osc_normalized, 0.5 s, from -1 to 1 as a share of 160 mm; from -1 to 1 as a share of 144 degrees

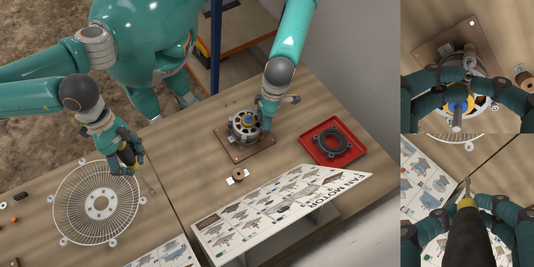R 439 -371 261, 35 0 -94, -52 83 -19, 15, tips 0 -17 145, 12 15 146, -12 16 146. L 539 24 129, 0 -1 -100, 70 -72 1, 2, tips 0 12 130, 12 -9 131, -12 -6 130. Base. Camera 762 -419 930, -36 30 -88, 68 73 -3

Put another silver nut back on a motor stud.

[0.000, 0.000, 0.000, 0.000, 0.000, 0.000, 0.99, 0.000, 0.000, 0.000, 0.000, 0.000, 0.000, 0.000, 0.000, 0.000, 0.018, -0.005, -0.072, 0.000, 0.000, 0.000, 1.00, 0.000, 0.000, 0.000, 0.000, 0.000, 0.000, 0.000, 0.000, 0.000, 0.000, 0.000, 0.000]
